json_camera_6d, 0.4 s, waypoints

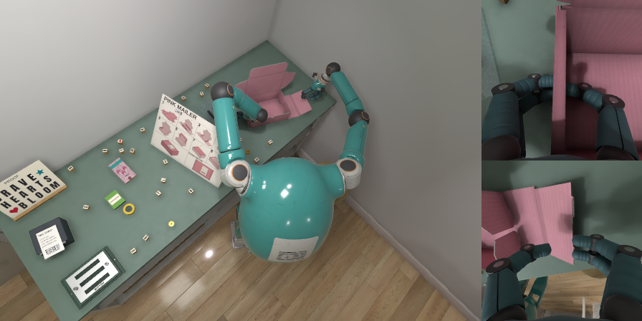R 384 -358 1611, -37 45 82, 88 -11 46, 28, tips 0 -23 129, 12 22 131, -12 22 131. L 27 -268 1574, -30 -21 93, 94 -23 25, 4, tips 0 9 129, 12 -13 129, -12 -12 129. Base. Camera 2133, 12 -40 -91
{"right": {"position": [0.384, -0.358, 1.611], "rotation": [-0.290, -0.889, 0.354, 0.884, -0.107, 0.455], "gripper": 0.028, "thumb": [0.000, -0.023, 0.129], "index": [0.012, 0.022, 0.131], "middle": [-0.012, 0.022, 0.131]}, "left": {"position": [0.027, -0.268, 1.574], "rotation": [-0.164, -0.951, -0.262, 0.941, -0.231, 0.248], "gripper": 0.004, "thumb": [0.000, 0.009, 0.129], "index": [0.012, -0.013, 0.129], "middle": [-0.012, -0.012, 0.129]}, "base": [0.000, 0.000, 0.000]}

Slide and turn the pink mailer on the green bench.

{"right": {"position": [0.377, -0.353, 1.650], "rotation": [-0.320, -0.880, 0.351, 0.850, -0.103, 0.517], "gripper": 0.028, "thumb": [0.000, -0.023, 0.129], "index": [0.012, 0.022, 0.131], "middle": [-0.012, 0.022, 0.131]}, "left": {"position": [0.024, -0.267, 1.582], "rotation": [-0.172, -0.942, -0.288, 0.931, -0.251, 0.265], "gripper": 0.000, "thumb": [0.000, -0.007, 0.117], "index": [0.012, -0.001, 0.123], "middle": [-0.012, -0.001, 0.123]}, "base": [0.000, 0.000, 0.000]}
